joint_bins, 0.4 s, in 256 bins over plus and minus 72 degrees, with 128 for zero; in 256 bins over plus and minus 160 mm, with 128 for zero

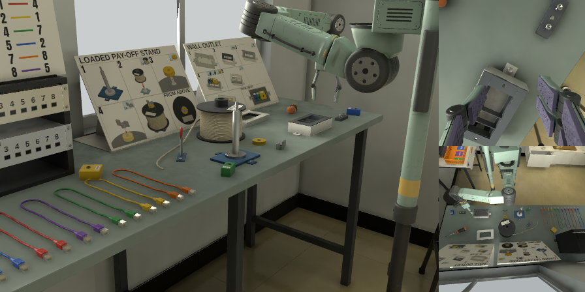R joints 10 106 90 110 75 85 -40, 416 -421 105, 0 1 -100, -98 -20 0, 63. Torso joints 618. Base. Camera 94 1282 464, 37 -88 -31, -92 -39 1

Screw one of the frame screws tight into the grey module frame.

158 126 137 97 128 128 88 93 129 128 128 128
